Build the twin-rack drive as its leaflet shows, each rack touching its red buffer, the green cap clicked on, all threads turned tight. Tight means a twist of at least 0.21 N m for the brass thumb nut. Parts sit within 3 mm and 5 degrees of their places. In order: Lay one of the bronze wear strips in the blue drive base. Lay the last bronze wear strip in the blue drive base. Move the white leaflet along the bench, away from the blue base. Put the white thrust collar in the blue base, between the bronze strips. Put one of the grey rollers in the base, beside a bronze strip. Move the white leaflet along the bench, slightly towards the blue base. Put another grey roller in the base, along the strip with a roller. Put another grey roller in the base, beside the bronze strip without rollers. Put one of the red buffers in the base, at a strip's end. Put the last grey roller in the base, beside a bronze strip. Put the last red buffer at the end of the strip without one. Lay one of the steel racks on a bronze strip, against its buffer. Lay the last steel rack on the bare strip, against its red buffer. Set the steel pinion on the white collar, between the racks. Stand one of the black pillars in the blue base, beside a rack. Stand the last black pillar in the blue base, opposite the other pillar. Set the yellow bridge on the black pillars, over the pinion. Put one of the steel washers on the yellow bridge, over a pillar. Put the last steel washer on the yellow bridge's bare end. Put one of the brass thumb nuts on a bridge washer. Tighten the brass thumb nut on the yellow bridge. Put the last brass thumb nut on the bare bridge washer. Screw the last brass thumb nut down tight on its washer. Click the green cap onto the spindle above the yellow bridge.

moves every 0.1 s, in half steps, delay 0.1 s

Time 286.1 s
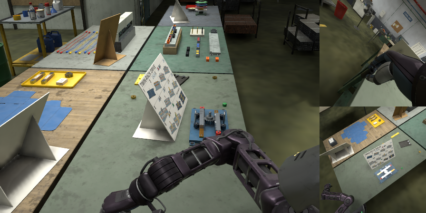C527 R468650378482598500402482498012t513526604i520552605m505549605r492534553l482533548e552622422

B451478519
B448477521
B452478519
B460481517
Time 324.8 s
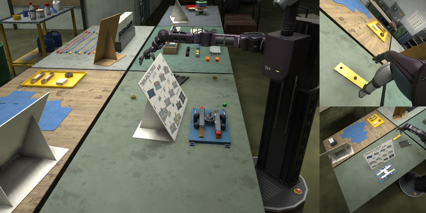C527 R478656696500600500401500515081t513490603i520589604m505590605r492533555l482533550e567620701

hold
hold
hold
hold
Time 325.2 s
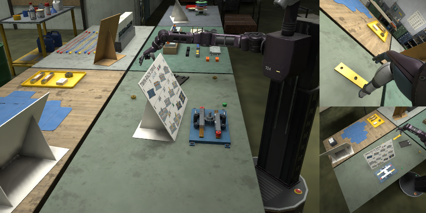C527 R477657697500600500401500515081t513490603i520589604m505590605r492533555l482533550e567620701

hold
hold
R501514498t500505501i500495501m500494500
R502530497t500511501i500488501m500488500
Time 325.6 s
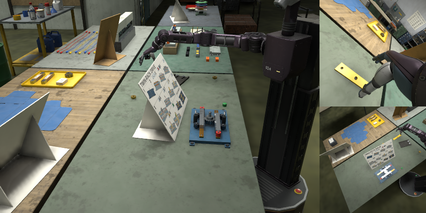C527 R477657697500600500401500515081t513491604i520587605m505588605r492533555l482533550e567620701

R502558497t500514501i500487501m500488500
R502574497t500512500i500489500m500488500
R502568497t500505500i500499500m500496500
R501548496t500505500i500498500m500497500
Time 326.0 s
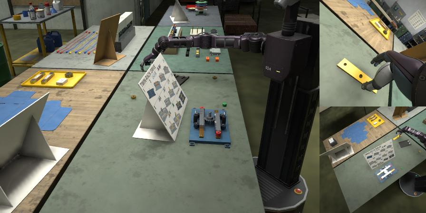C527 R477669696500600500401500515056t513505605i520573606m505574605r492533555l482533550e568624701

R501522498t500504500i500497500m500495500
R501506498t500504500i500497500
R503498500i500497500
Rt500502500i500500499
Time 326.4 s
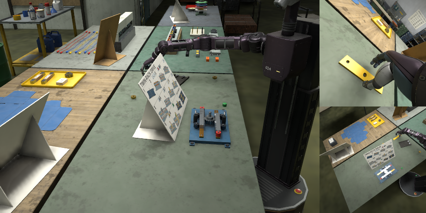C527 R477673696500600500401500515047t513510605i520571606m505569605r492533555l482533550e567626700

Rt500507499i500497499m500497499r500500499l500500499
R503504500t500502500i500499500m500499500r500501500l500500501
R504512501t500498500i500498500m500501500l500500501
R504522501r500500501
R503532500m500501500
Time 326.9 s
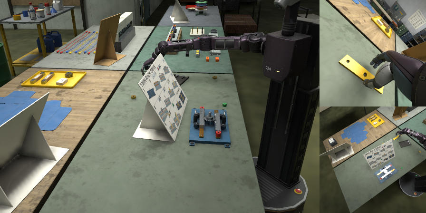C527 R477675696500600500401500515044t513512604i520569605m505568605r492534555l482533550e567627700

R503534500t500505500i500495500m500495500
R504530498t500505500
R504518498t500505500i500495500m500495500
Rt500504500i500496500m500495500
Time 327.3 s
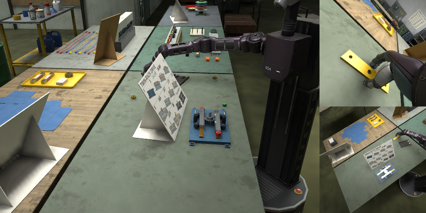C527 R477681697500600500401500515037t513514604i520564605m505564605r492534556l482533550e567629699

Rt500504500i500496500m500495500
Rt500504500i500496500m500495500
Rt500505500i500496500m500495500
Ri500496500m500495500
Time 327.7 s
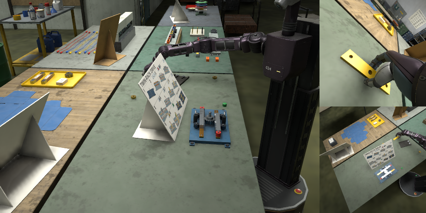C527 R477681697500600500401500515031t513516605i520560605m505559605r492534556l482533550e567629699

Rt500501500i500496500m500501500
Rt500508499i500498500m500497499r500500499l500500499
Rt501520495i499493498m500492497r500500498l501500498
R501502498t503530490i498488496m500487495r500500497
R500490500t503531489i498487496m499486494l501500498
R500472497t503531489i499486496m499485494r500500498l501500498
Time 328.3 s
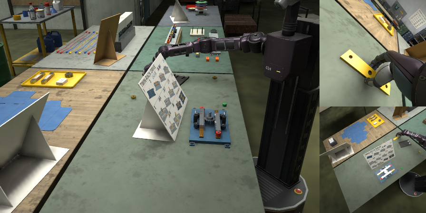C527 R478681697500600500401500515026t513518604i519557605m506557605r492534553l483533549e567629699

R504438495500498500500t503530489r500500498
R514410488500496500500i499485495r500500498l500500498
R531398474502492501500r500500498l500500498
R549404457500486500500
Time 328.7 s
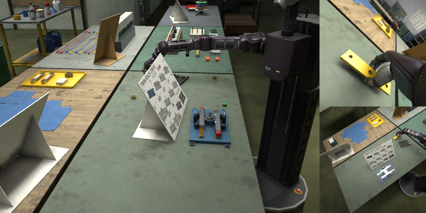C527 R478669695500600500401500513026t513519604i520557605m505557605r492534551l483533546e569624704

R570428438500478500500r500500498l500501498
R588452421500472500500
R599478410498468499500
R603492408498466499500r500501499l500501499
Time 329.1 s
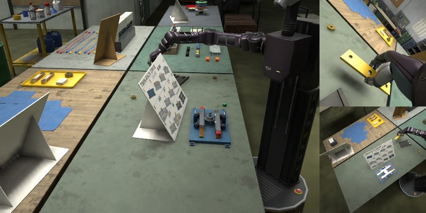C527 R492656683499600501400499498026t513519604i521557605m505557605r492533549l482534544e578619714

R604498407500466497500
R603500408500466497500
R603500405500466497500r499501499l500501499
R603500405498466499500
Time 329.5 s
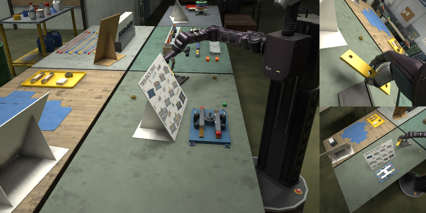C527 R512656665499600501403499475026t513519604i521557605m505557605r492534548l482534543e583615719

R601500404498466499500
R601500401500466497500
R594500393498464496500
R584500388500464497500
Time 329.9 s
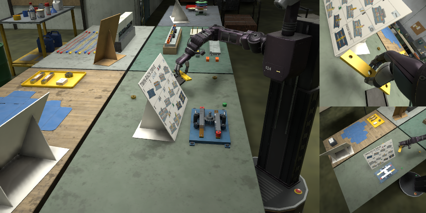C527 R532656647499600501411500455026t513519604i521557605m505557605r491535547l482535543e581617717

R571500380498462499500e445528444
R561500375498462499500e437528428
R546498368498460499500e432526408
R534498366498462499500e434510397
